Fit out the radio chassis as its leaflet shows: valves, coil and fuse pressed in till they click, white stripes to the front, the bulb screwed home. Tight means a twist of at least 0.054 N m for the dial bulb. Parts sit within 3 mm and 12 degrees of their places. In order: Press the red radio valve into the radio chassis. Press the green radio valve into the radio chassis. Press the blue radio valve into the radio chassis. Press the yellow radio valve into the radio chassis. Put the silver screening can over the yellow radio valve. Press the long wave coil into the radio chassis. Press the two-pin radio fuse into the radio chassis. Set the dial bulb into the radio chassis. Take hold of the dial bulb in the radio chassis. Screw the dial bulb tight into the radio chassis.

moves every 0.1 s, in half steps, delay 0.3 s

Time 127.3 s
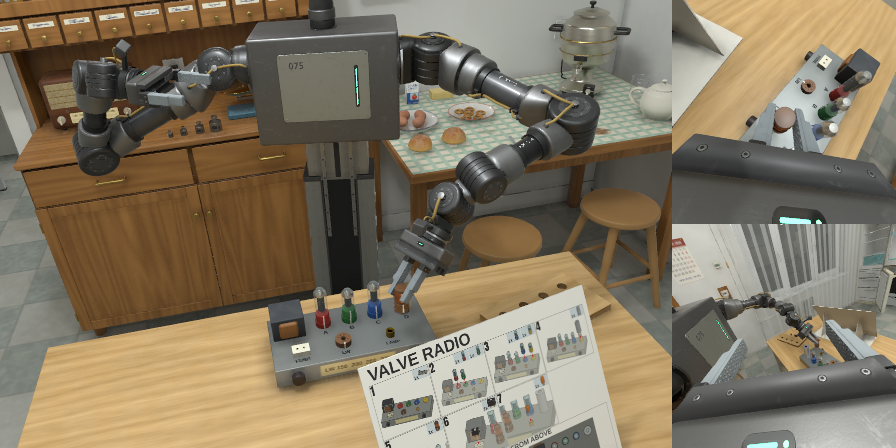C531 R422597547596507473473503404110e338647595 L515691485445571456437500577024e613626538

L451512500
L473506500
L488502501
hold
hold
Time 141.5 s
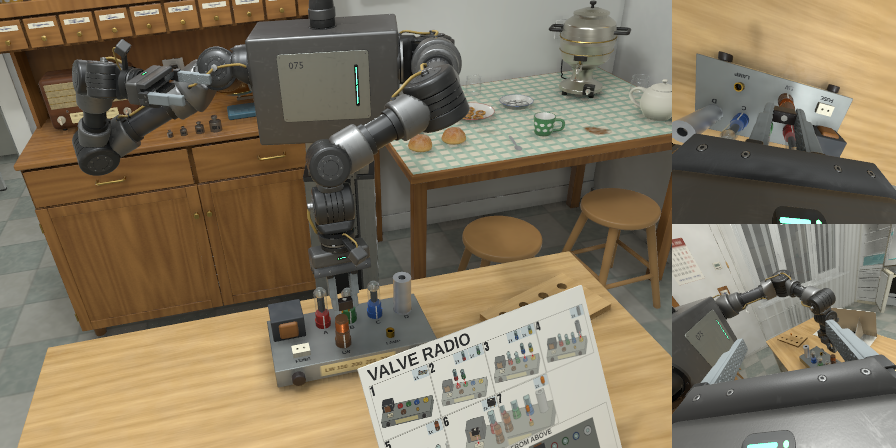C531 R422597547596507473473502404110e338647596 L489690479504599484403500476029e540598514

L445558490
L465538493
L481524497500502500500
L494510499
hold
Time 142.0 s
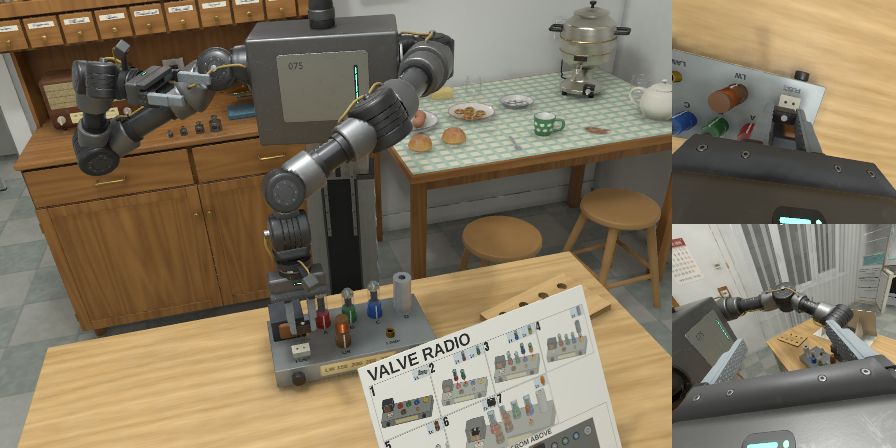C531 R422597547596506473473503404110e338647596 L468703477503598483402500480029e512611521

hold
hold
hold
L503506495
L503512490
L503516490
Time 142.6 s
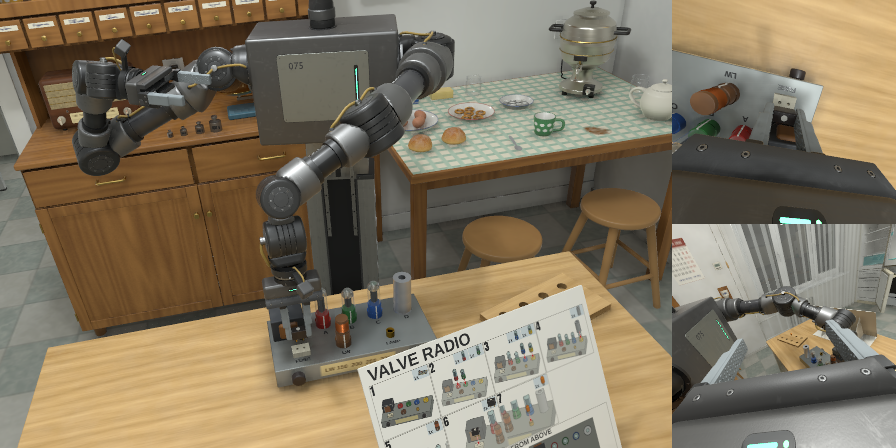C531 R422597547596506473473502404110e338647596 L467704476503598483402500480029e511612522

L503514495
L501512498
L500508500
L500506500
L500506500
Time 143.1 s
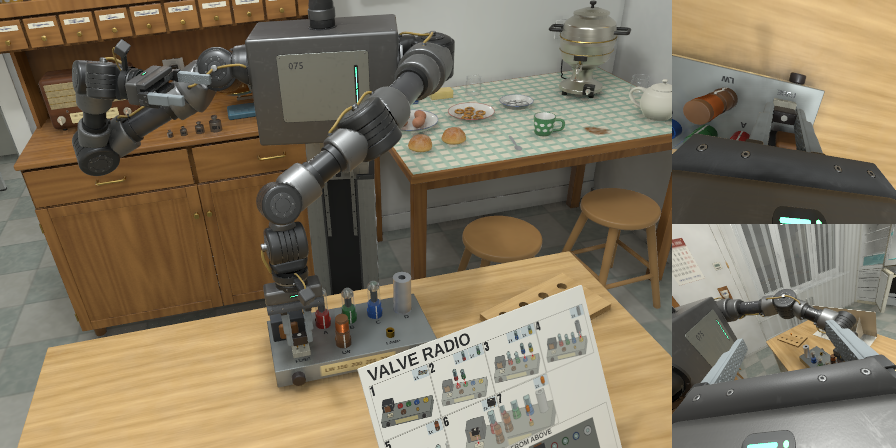C531 R422597547596506473473503404110e338647596 L468707475503599483402500480029e509615523

L500510500
L502512501
hold
hold
hold
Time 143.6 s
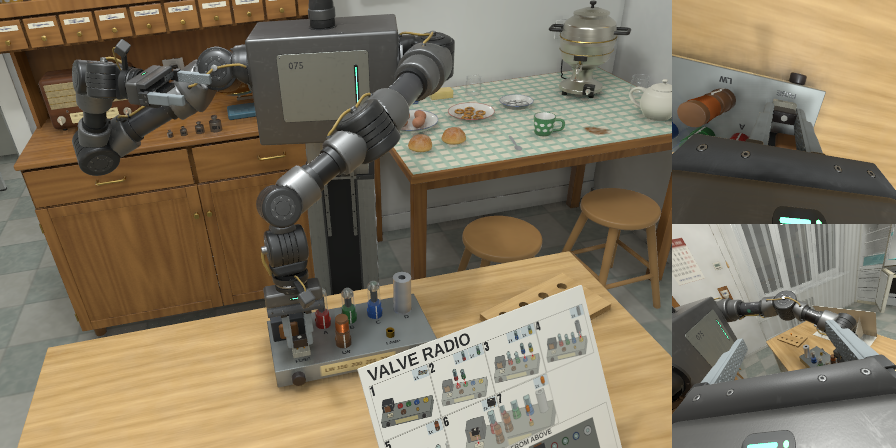C531 R422596547596506473473502404110e338647596 L468709475503598483402500480029e509616523

L502512501
L502518501
L502522501
L502524501
L502524501
L502516501
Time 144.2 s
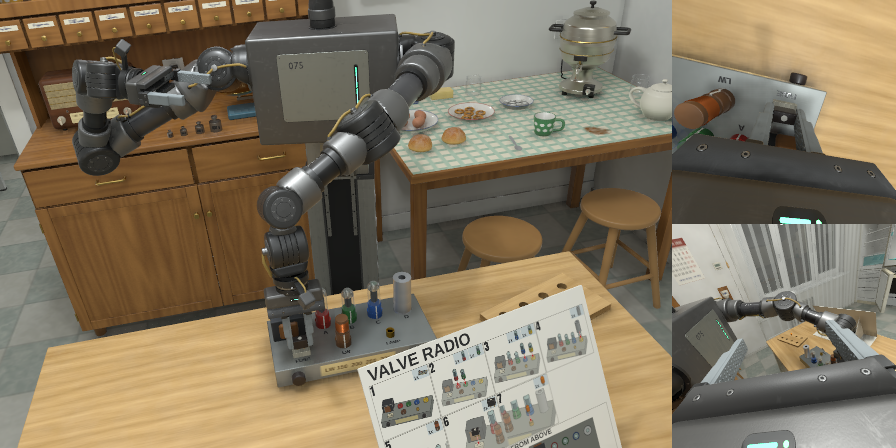C531 R422596547596506473473502404110e338647596 L468709475503598482402500480029e508617523

L502512501
L502506501
L502504501
L502500501
hold
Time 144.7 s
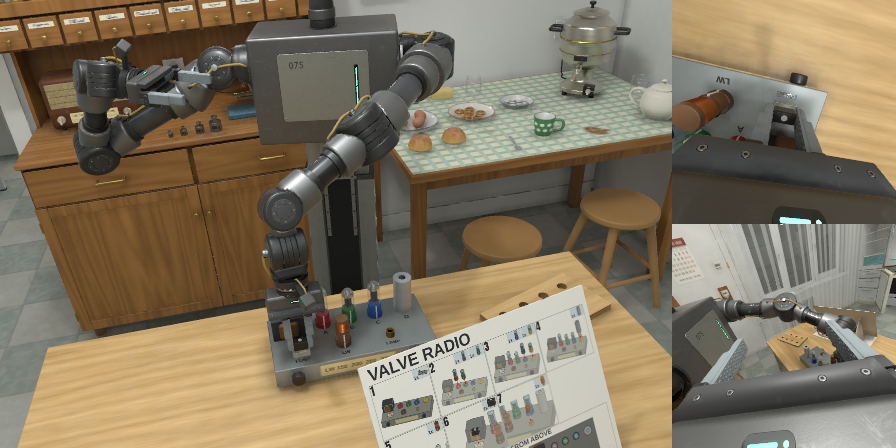C531 R422596548596506473473502404110e338647596 L468711475503598482402500480029e508618524

hold
L502500501500500500517
hold
hold
hold
hold
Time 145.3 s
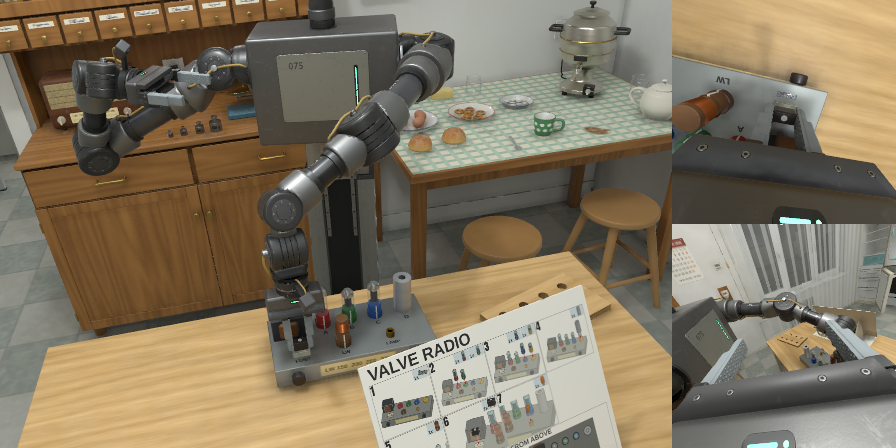C531 R422597547596506473473502404110e338647596 L468711475503598483402500481029e508618523

hold
L499496502
L500482504
L503464508498500499500
L520444510492500498500
L543432513486498497500
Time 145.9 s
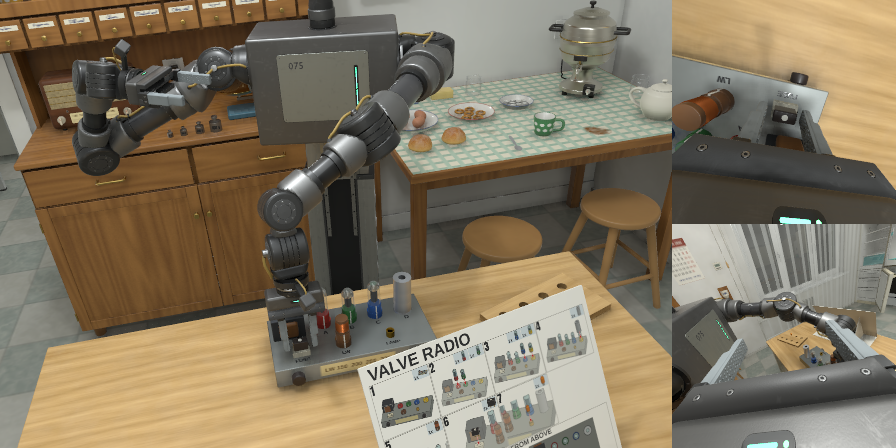C531 R422597547596506473473502404110e338647596 L468710475503598483402500481046e509617523

L572430512478498495500
L595440512471496494500
L613462513468494493500
L620482516470494493486
L622498517475494492500
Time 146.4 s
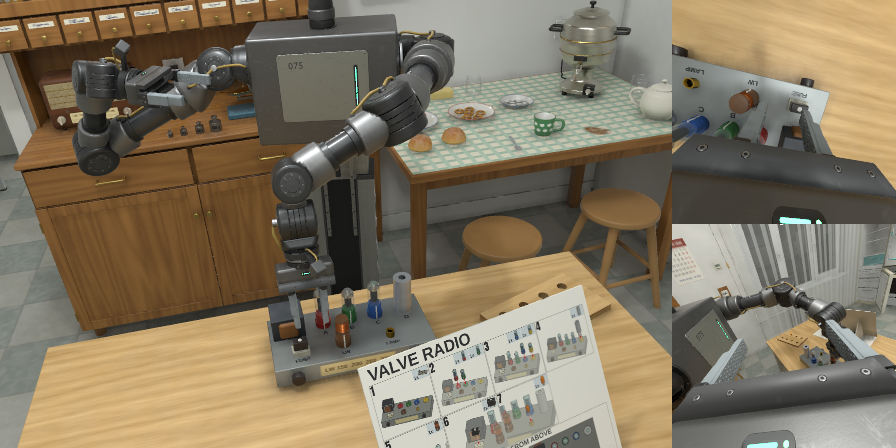C531 R422597547596506473473502404110e338647596 L477696478506596472402500480046e522605517

L622502517477492493500
L623508518481490493500
L621514519485490495500e571502498
L621518519488492496500e576504501
L622518520492492498500e581504503
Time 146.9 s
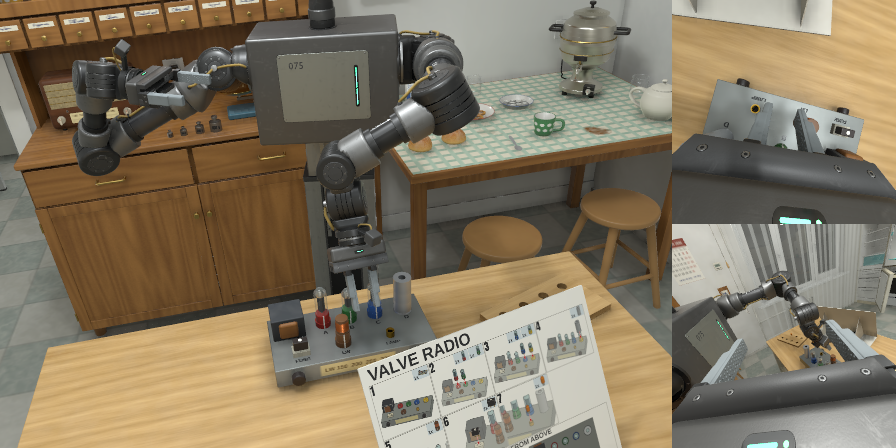C531 R422597547596506473473503404110e338647596 L505693481513586451403499474032e544599513

L621520522496490498500
L621520523501490498500
L621520523503490499500
L621520523506490501500
L618520524509490505500
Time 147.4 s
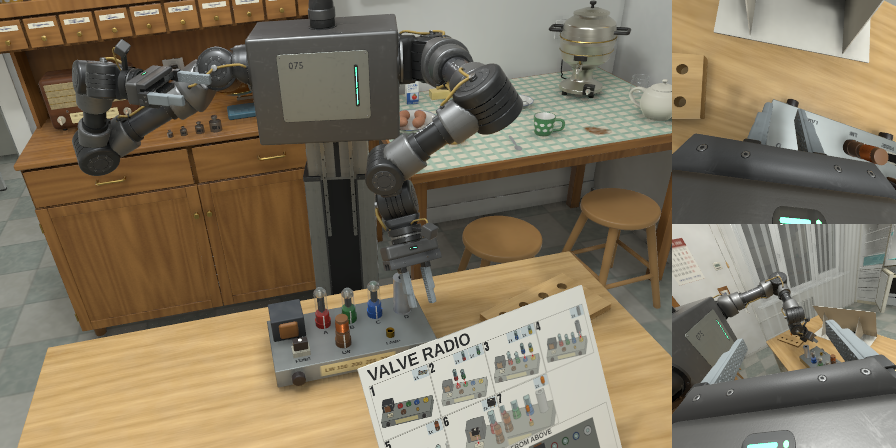C531 R422597547596506473473502404110e338647596 L537697486519582446406499466032e569600514

L619522527512490506500e644522560
L619522527516490508500e645522572
L619522527521492508500e641528588
L619522527524492510500e629524595
L618522529525492513500
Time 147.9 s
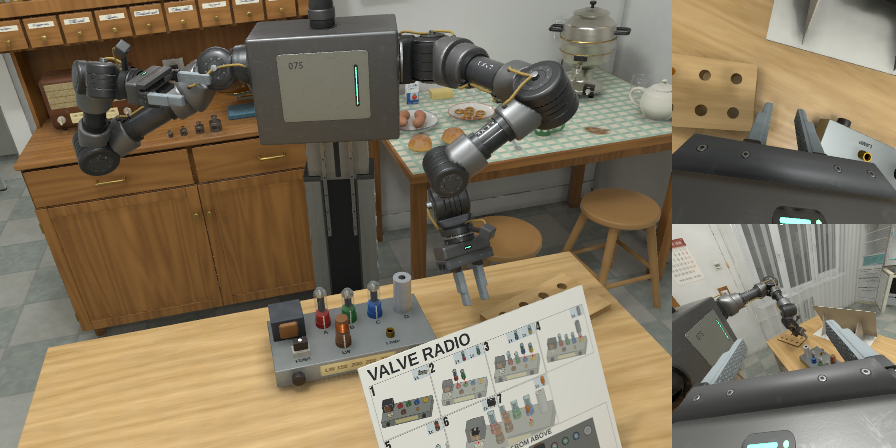C531 R422597547596506473473503404110e338647596 L562702492520586453409500459032e593603522

L613520529528492516500
L613520529531494518500
L611520530533494519500
L606520530534494517500
L586518526530496515500
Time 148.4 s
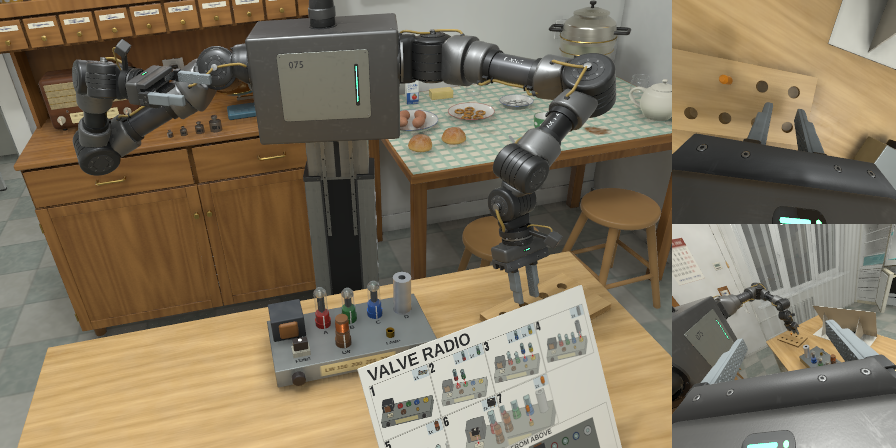C531 R422597547596506473473502404110e338647596 L590707498514595473412500453032e622608544

L564512519523498512500
L541508512515498510500
L523504507509498505500
L510502503
hold
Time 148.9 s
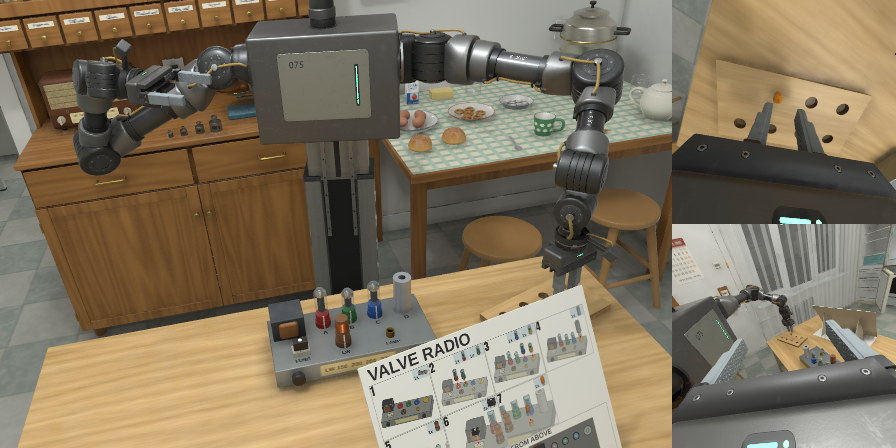C531 R422597547596507473473502404110e338647596 L611711504501600497413500450032e630609554

L500500500
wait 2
L500512500
L501524498500502500500
L501536498
L500540496
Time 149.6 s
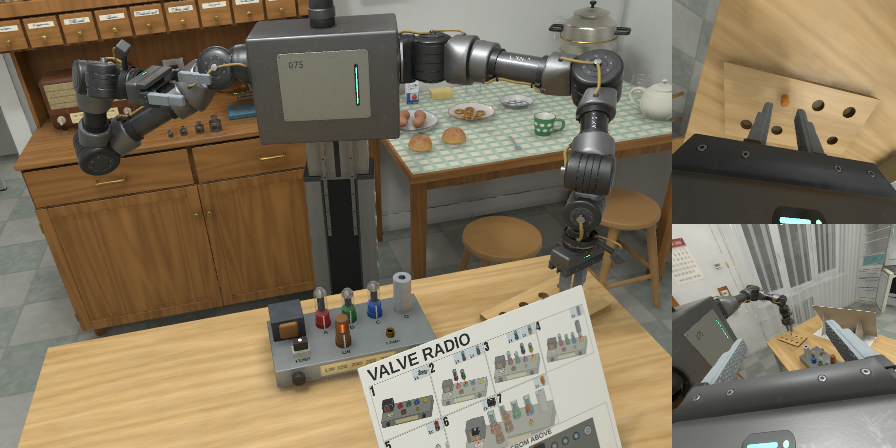C531 R422597547596506473473502404110e338647596 L613712505500600500414500450032e630609554

L499536497e489514486
L498528499
L500516500500500500500
L500510500
hold
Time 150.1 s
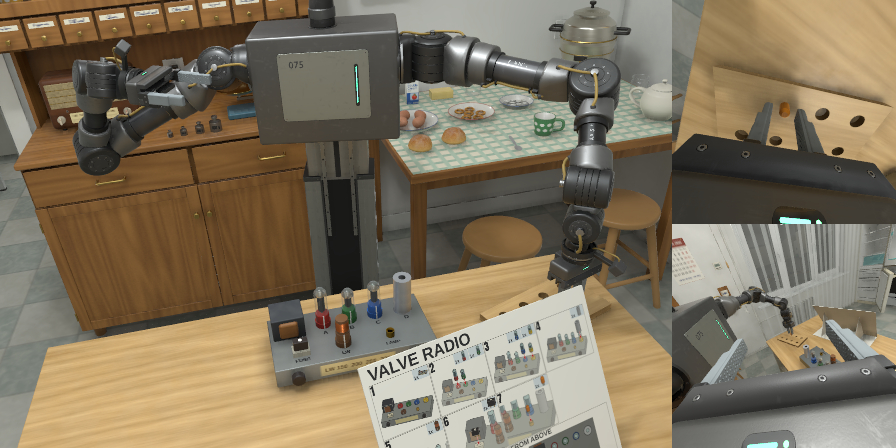C531 R422597547596507473473502404110e338647596 L613720504500600500413500451032e627613551

L500502500
hold
L500500500500500500479
hold
hold
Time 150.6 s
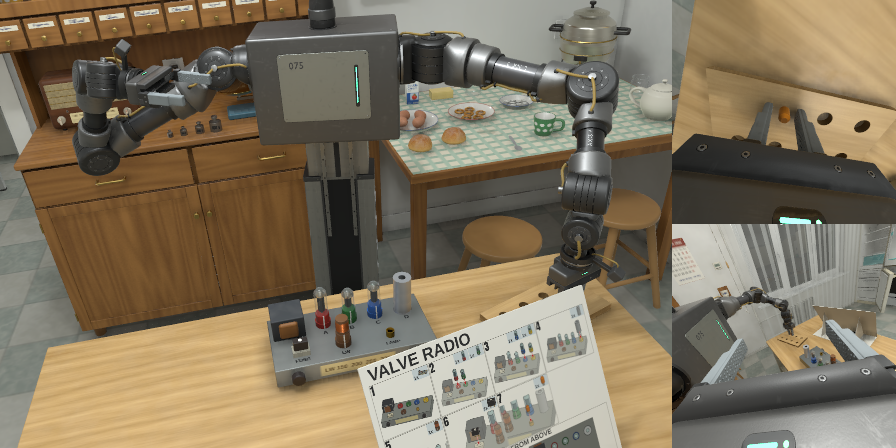C531 R422597547596507473473502404110e338647596 L614722504500600500413500450032e627614550

hold
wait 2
L500496500
L500490500
L500478500
L500464500
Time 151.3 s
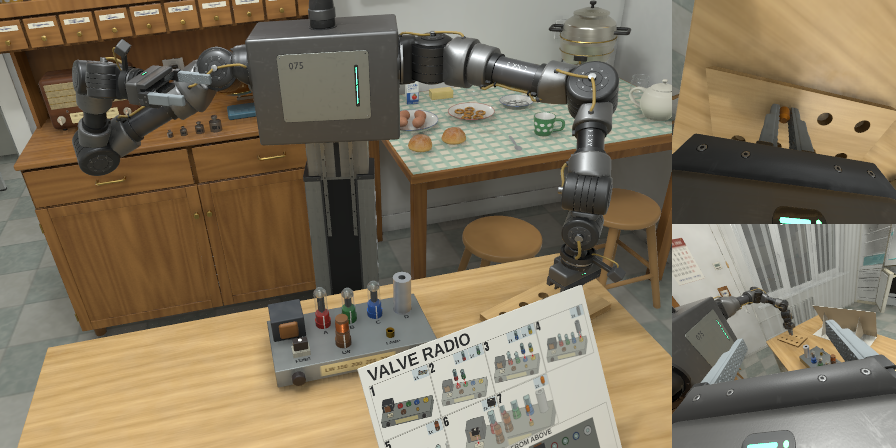C531 R422597547596506473473502404110e338647596 L613722504500600500413500451014e627614550

L501460503
L499468502
L500482500
hold
hold
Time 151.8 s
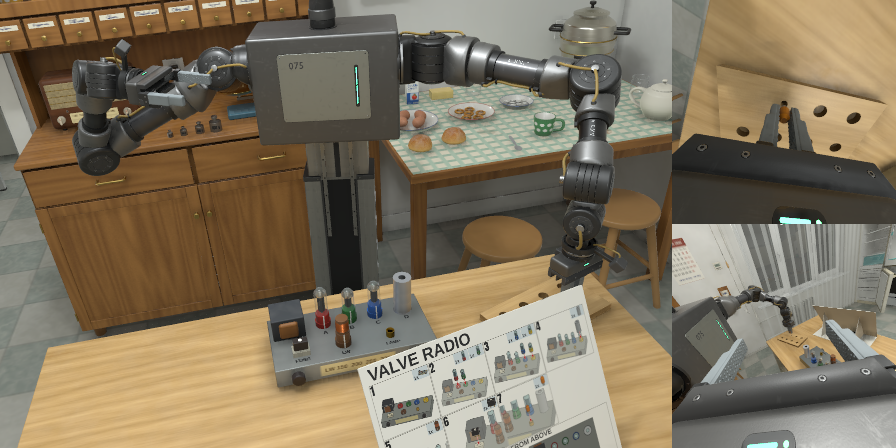C531 R422597547596506473473502404110e338647596 L614715504500600500413500450014e629610552

hold
hold
L489498499500494500500
L477494497500488500500
L459490492500478500500
L449488490500472500500
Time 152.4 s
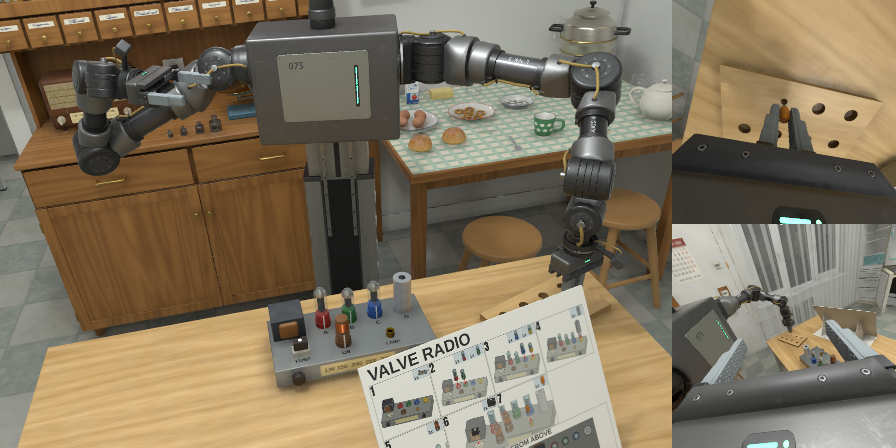C531 R422597547596506473473502404110e338647596 L613714504500600500413500450014e629610552

L437486488500466500500
L430486487500462500500
L425486484502460501500e470494467
L426486487502460501500
L424486486500460500500
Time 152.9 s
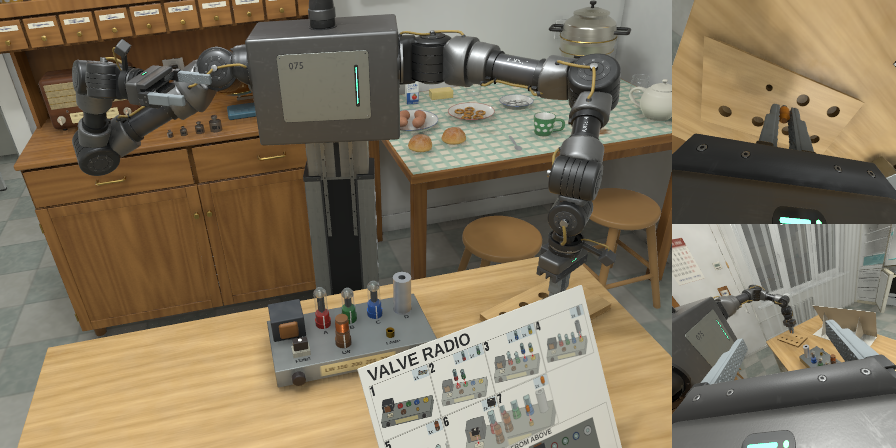C531 R422597547596506473473502404110e338647596 L602712502500600500426500433014e625610548

L422486485500460500500
L421488484500460500500
L419488483500460500500
L412488482500460500500
L408488482502460501500e444500456
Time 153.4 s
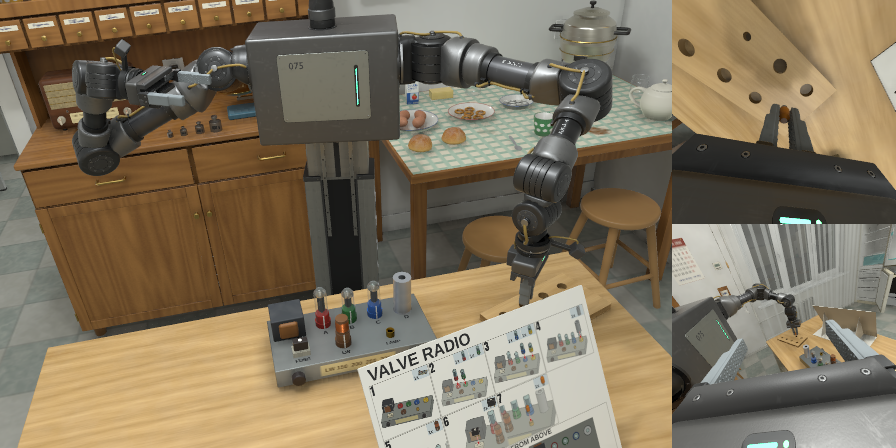C531 R422597547596506473473502404110e338647596 L586709499500600500449500414014e619610541

L400488480500460500500e433498450
L392488479500460500500
L386488478500464500500
L383490478500468500500
L383492478500476500500
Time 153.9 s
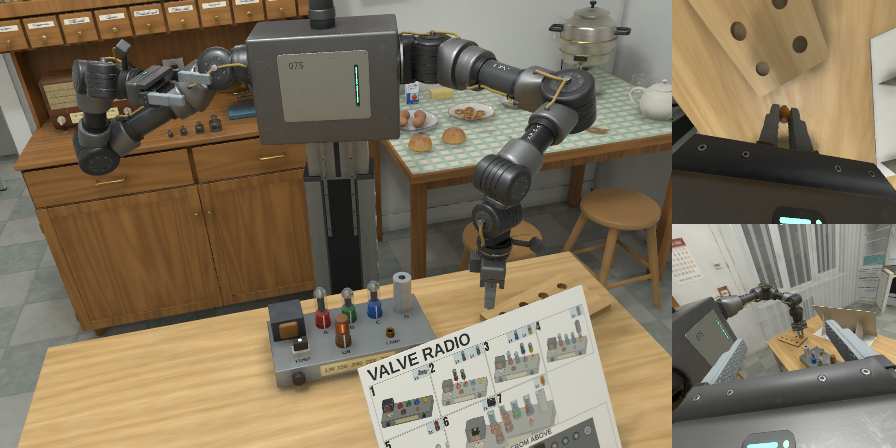C531 R422596547596507473473502404110e338647596 L562706494500600500483500401014e602611527

L383494478500484500500e399492460
L383494478e391480462
L386496478499500502500e393484468
L402498481499506502500
L425500484500510500500
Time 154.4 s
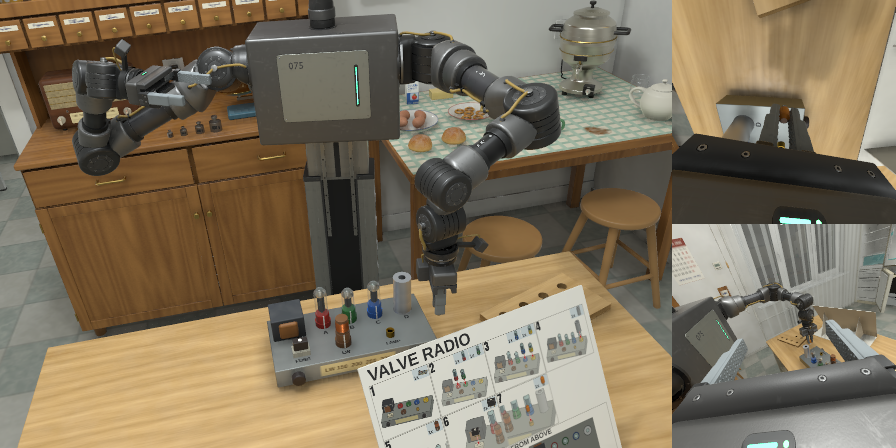C531 R422597547596507473473502404110e338647596 L534704489500600500505500400014e579610517

L454500490
L474500494500506500500
L489498499
hold
hold
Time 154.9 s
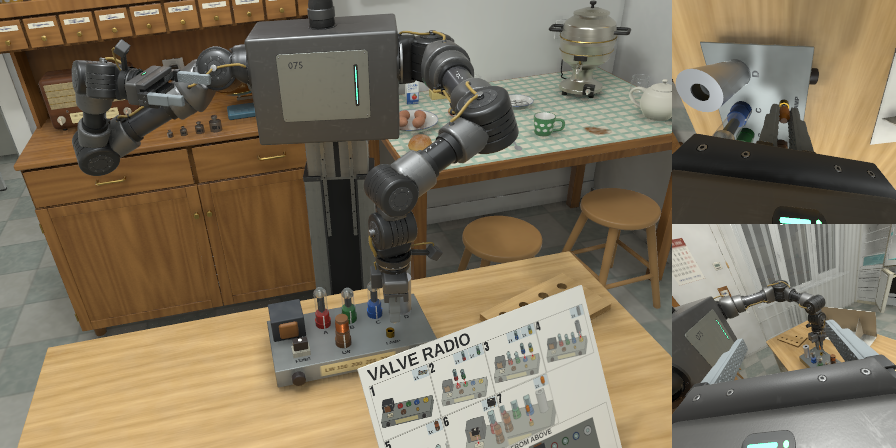C531 R422597547596506473473503404110e338647596 L515703485500600501500501400014e563610513

hold
hold
L498512499498498499500
L498522499
L498526499
L498518499
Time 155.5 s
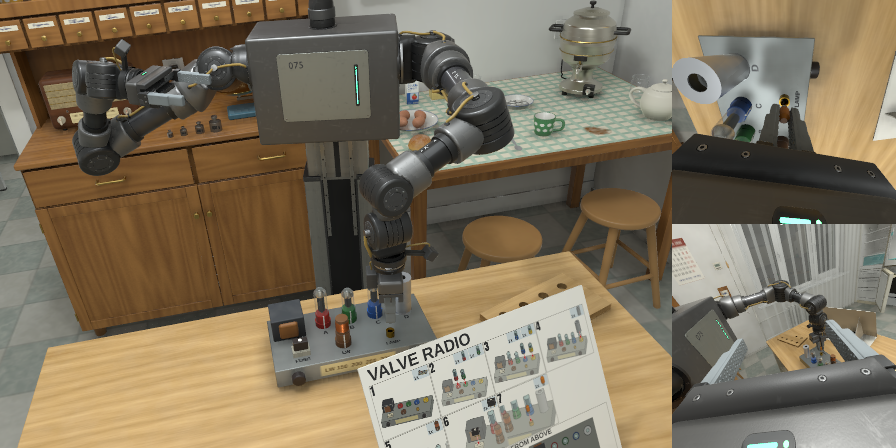C531 R422597547596506473473502404110e338647596 L514704485500600500499500400014e562610513

L500514500
L500512500
L500510500
L500510500
L500510500
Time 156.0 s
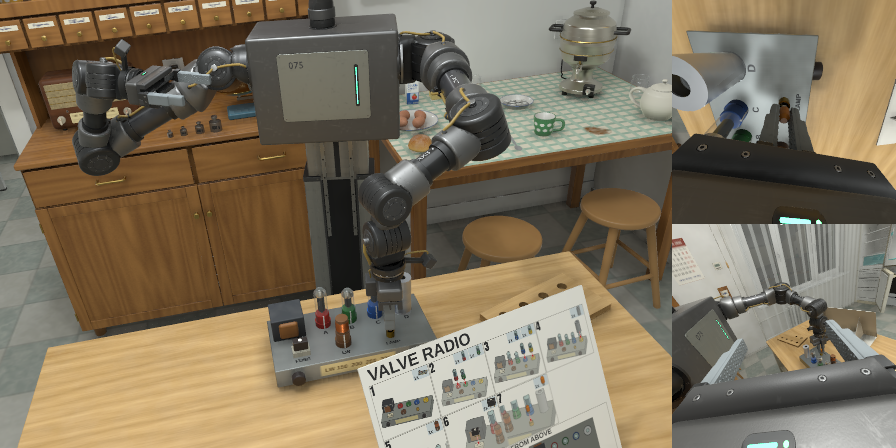C531 R422597547596506473473502404110e338647596 L514708485500600500500500400014e561613513

L500510500
hold
hold
hold
L500508500500546500500
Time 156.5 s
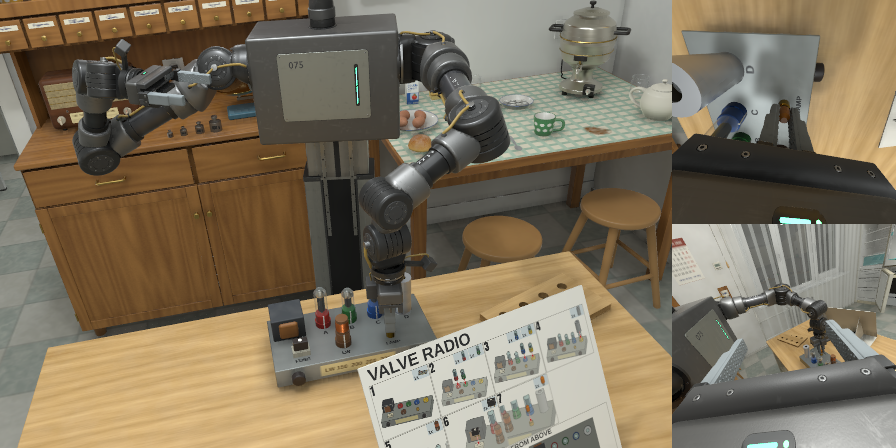C531 R422596547596506473473502404110e338647596 L514710485500600500500500400014e561614513

L500508500500590500500
L500508500500620500500e487470498
L500506500500624500500
L500506500498626499500
L498506499498624499500
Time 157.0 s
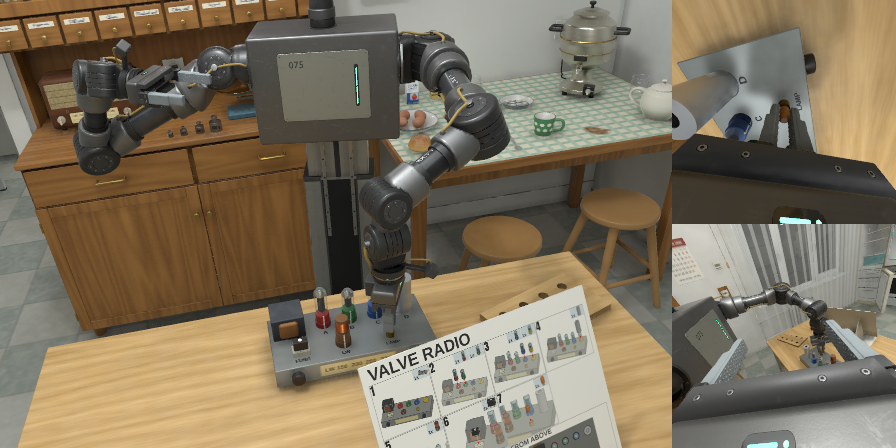C531 R422596548596506473473502404110e338647596 L514710485500600500456500410014e560612513

L498506499500626500500
L498506499500626500500
L498506499500626500500e489486499
L498506499498626499500e496498500
L498506499500624500500e500506500
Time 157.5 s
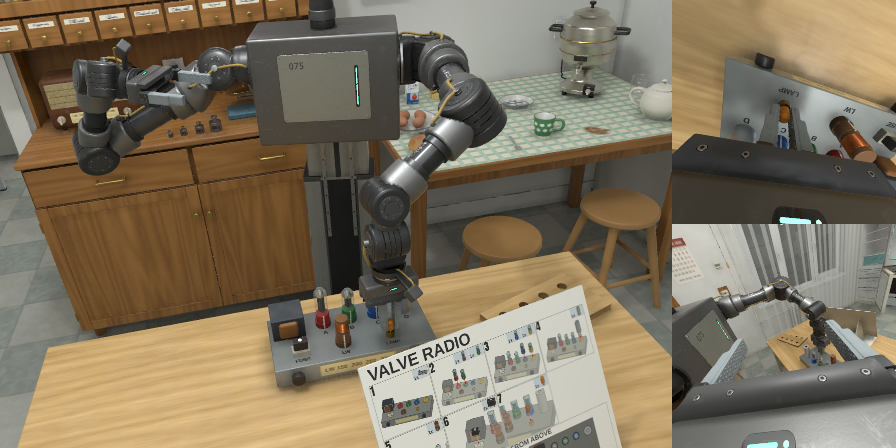C531 R422596547596506473473502404110e338647595 L514710485500600500402500481014e557606513

L498506499500624500500e498500499
L498506499500626500500e500506500
L498506499500626500500e500506500
L498504499500624500500e497504501
L498504499500624500500e497504501
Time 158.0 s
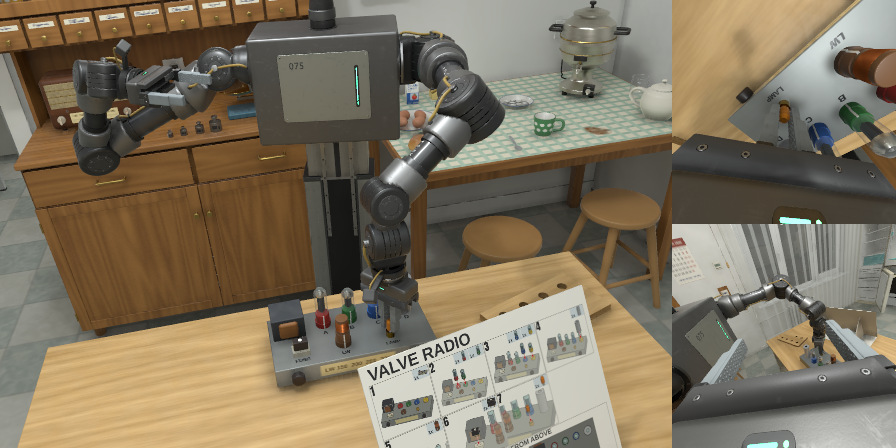C531 R422596547596506473473502404110e338647596 L514710485500600499441501581014e555604513

L497504501500624500500e496498500
L497504501500624500500e500502500
L497504501500626500500
L497504501500618500500
L497504501500580500500
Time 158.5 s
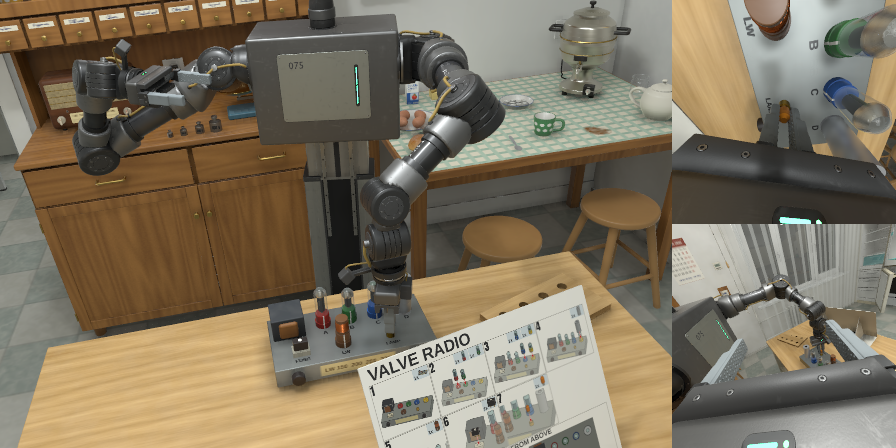C531 R422596547596506473473502404110e338647596 L514710485500600499528501596014e556604513

L497504501500536500500
hold
L497504501500502500500
hold
L497504501500500500510
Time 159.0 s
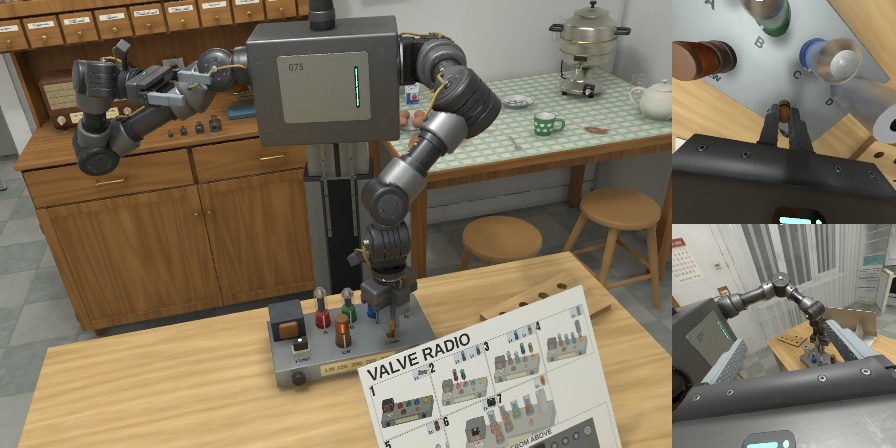C531 R422596547596506473473502404110e337647595 L514710485500600500581500559014e554601513

L497504501500500500508
hold
hold
L500500500500474500500
L502500501500430500500
L502500501500394500500
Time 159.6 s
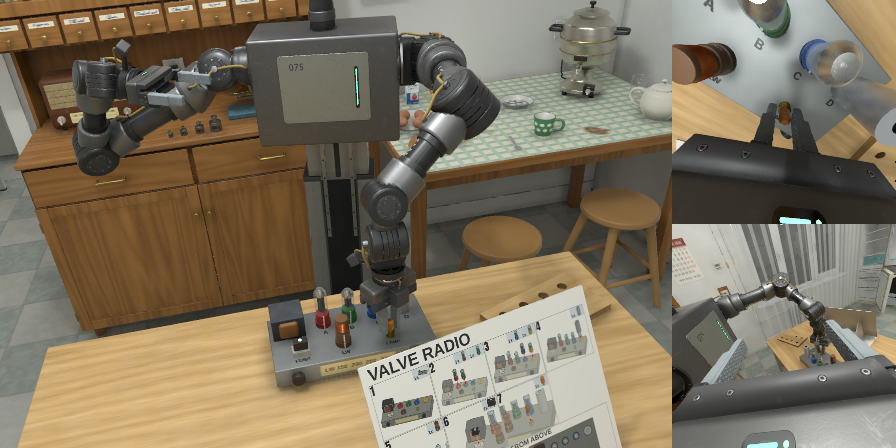C531 R422597547596506473473503404110e337647595 L514711485500600500581500559022e553601513

L503500499499378502500
L502500501499376502500
L500500500500374500500
L500500500500374500500
L498500499500374500500
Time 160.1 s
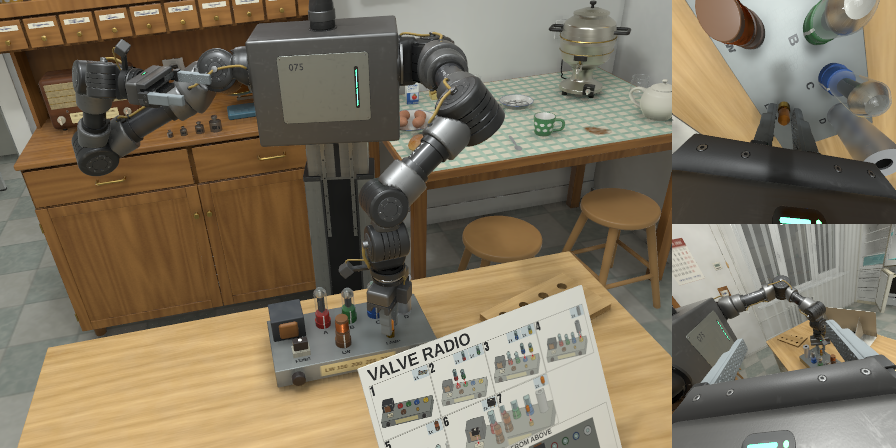C531 R422597547596506473473502404110e337647595 L514711485500600499526501597022e558607513

L500500500500374500500
L500500500500376500500
L500500500499374502500
L500500500499374502500
L502500501500376500500e504514502
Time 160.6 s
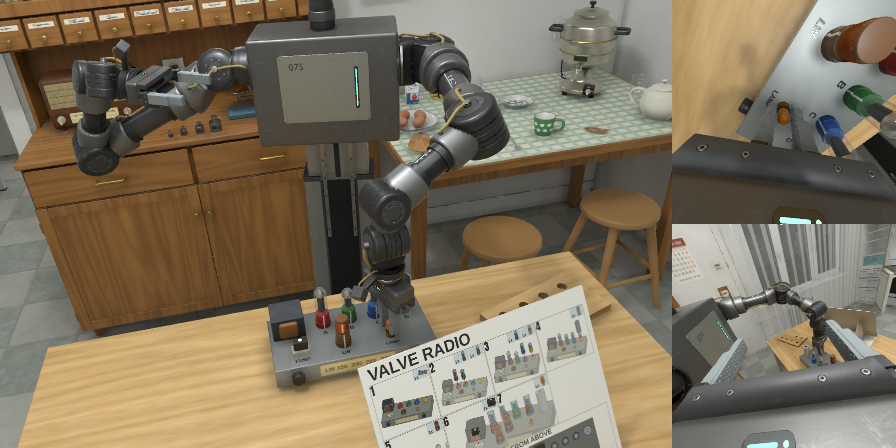C531 R422597547596506473473502404110e337647595 L514710485500600500430500571022e561615513

L502500501500374500500e497504501
L500500500500374500500e497494501
L499502502500374500500
L500500500502376501500e498500499
L500500500501376503500e499500497
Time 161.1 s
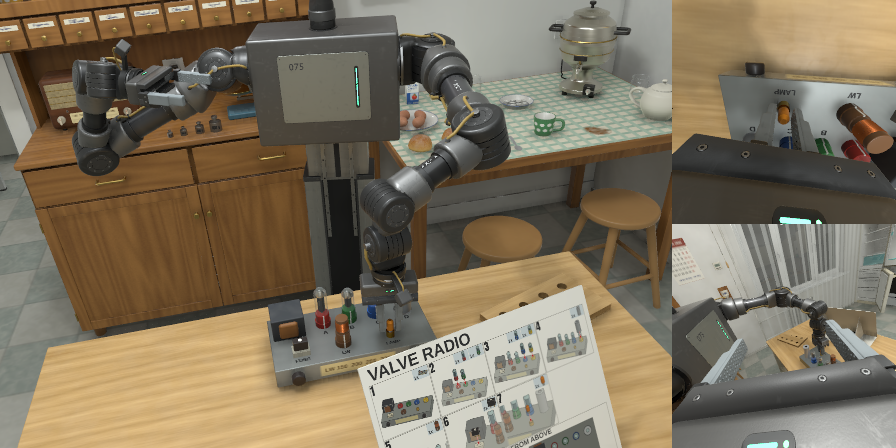C531 R422596547596506473473502404110e338647595 L514710485500600499401500486022e562618514

L501498498500374500500e498492499
L499500502500374500500e498502499
L500500500500374500500e498498499
L500500500500374500500e503500504
L500500500500376500500e503498504
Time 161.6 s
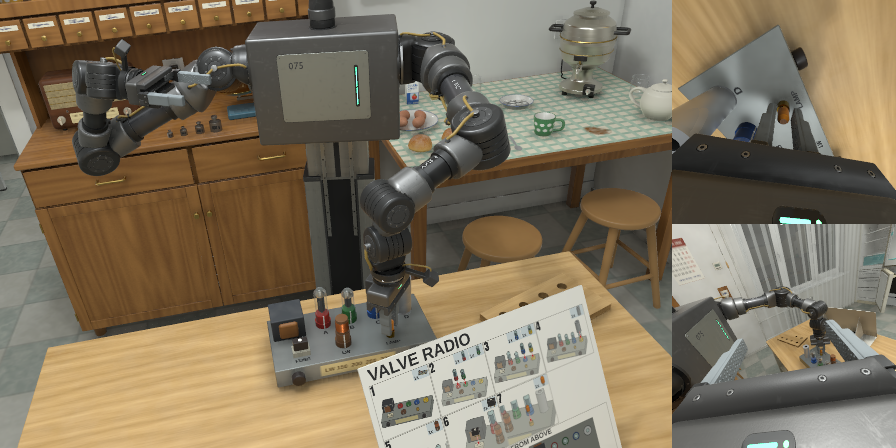C531 R422597547596506473473502404110e338647596 L514711485500600500462500408022e562618514

L499500502500376500500e503500504
L501502503500400500500e502496501
L500498500500442500500
hold
hold
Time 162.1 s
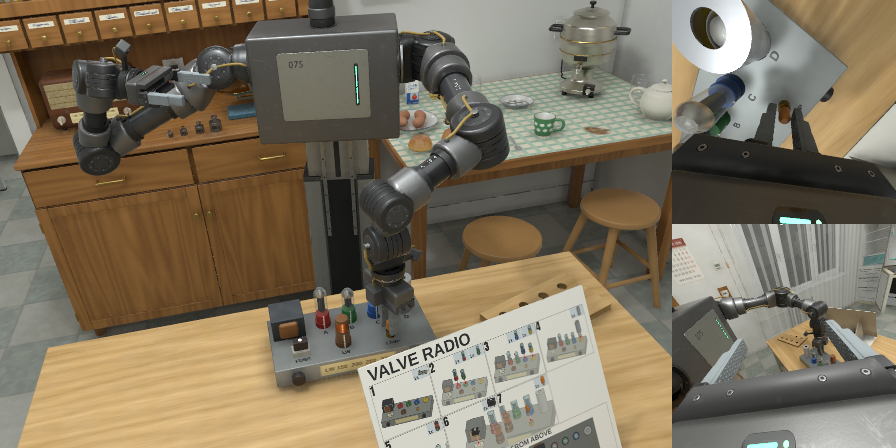C531 R422597547596506473473503404110e338647596 L514711485500600499560499420022e561618514

L500500500499500502488
hold
hold
hold
hold
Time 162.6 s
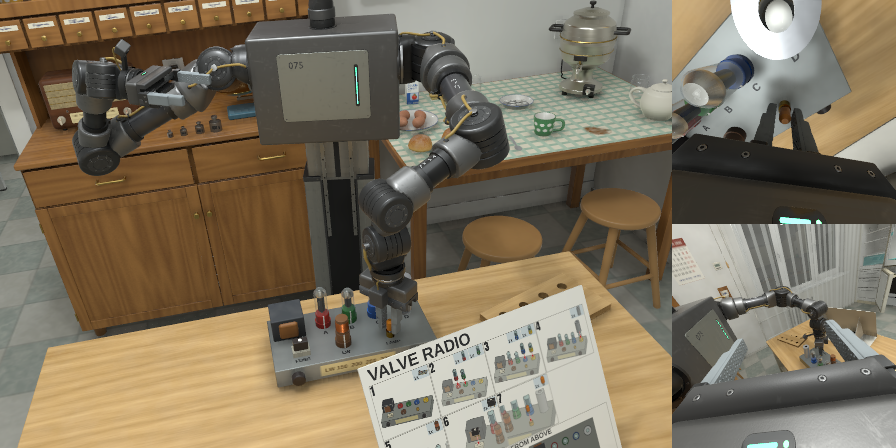C531 R422597547596506473473502404110e338647596 L514710485500600499579499438022e561618514

hold
hold
hold
L499500502501524498500
L499500502501568498500
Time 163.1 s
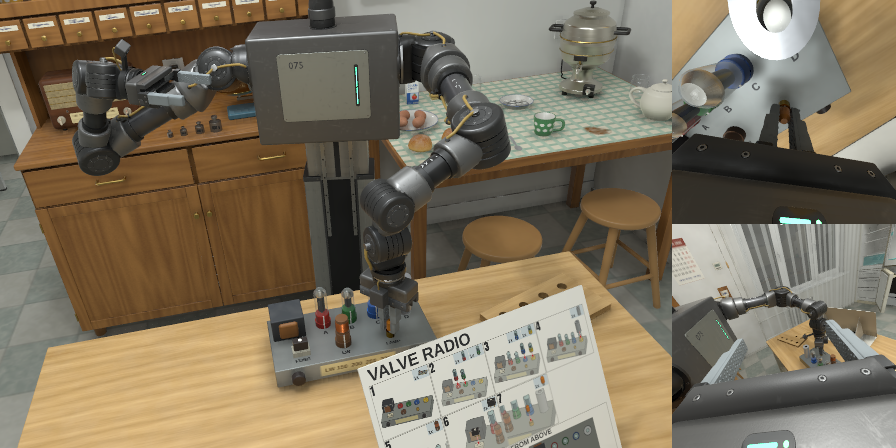C531 R422597547596506473473502404110e338647596 L514710484500600499579500438014e562618514

L499500502501604498500
L499500502500618500500e489470495
L499500502500620500500
L500500500501620498500
L500500500499620497500
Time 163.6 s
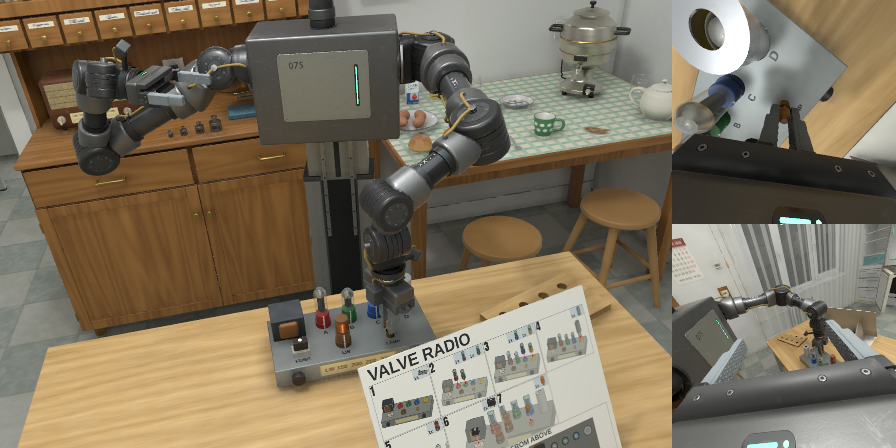C531 R422597547596506473473502404110e338647596 L514711485500600499542500409014e561616513

L500500500498620499500e484466496
L500500500498620499500
L500500500498620499500
L501500498498622499500e491484500
L501500498500622500500
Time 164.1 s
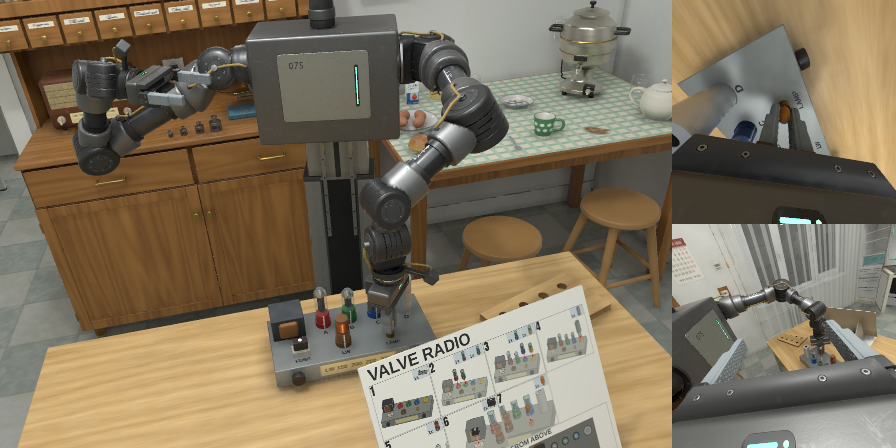C531 R422596547596506473473502404110e338647596 L514711485499600500448499415014e558609513

L499498497498622499500e496494500
L499498497498620499500e498496499
L499498497498620499500e503500499
L498498499500620500500e503502499
L498498499497620501500e504500500
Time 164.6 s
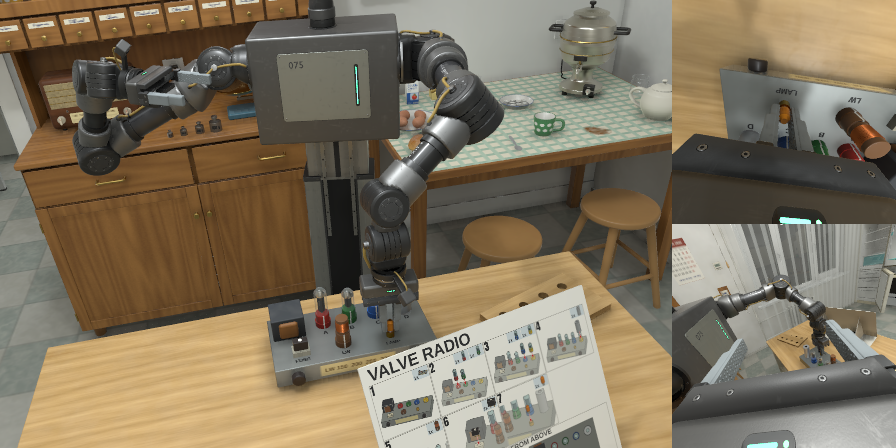C531 R422596547596506473473502404110e338647596 L514711485500600500400500508014e555604513

Re500500500 L496498498499620502500e500498500
L496498498499622502500e500498500
L496498498500620500500e500504500
L496498498500620500500e503502499
L496498500499620502500e507502499
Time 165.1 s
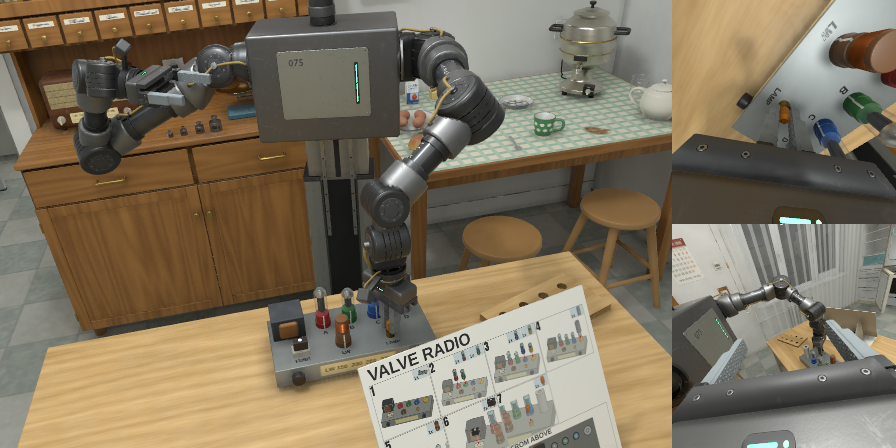C531 R423597547596507473473503404110e338648596 L514711485500600500453500588014e555604513

L496498500499620502500
L496498500499620502500e497496501
L496498500500622500500
L497498501500620500500
L497498501500596500500
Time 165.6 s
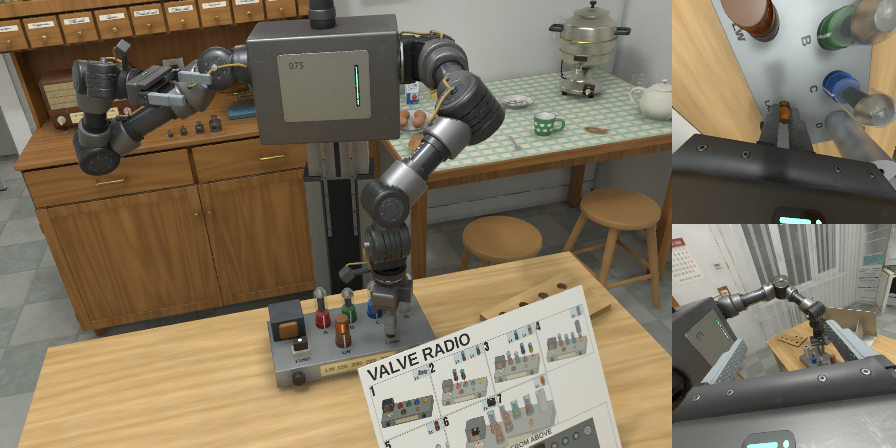C531 R423596547596507473473502404110e338647596 L514711485500600500539500592014e555604513

L496498503500554500500
L496498503500518500500
hold
hold
L496498503499500502510
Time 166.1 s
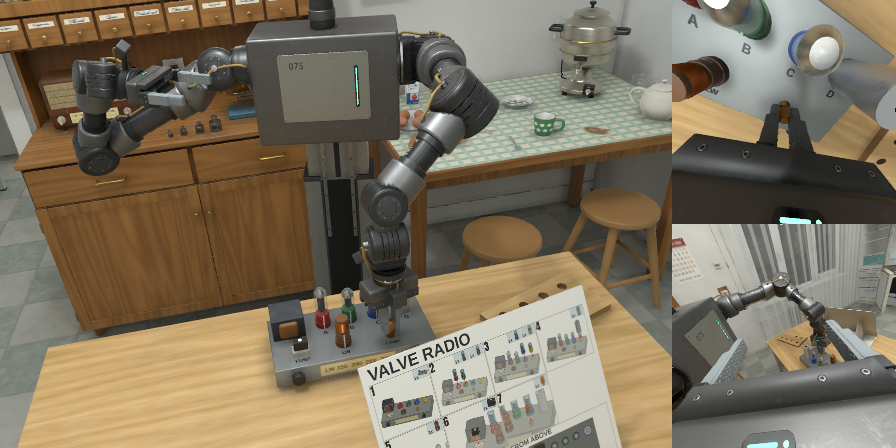C531 R422597547596507473473503404110e338647596 L514711484501600500591500542014e552601513

L496498503499500502508
hold
hold
L503500499500492500500
L503500499500454500500
L503500499502412501500
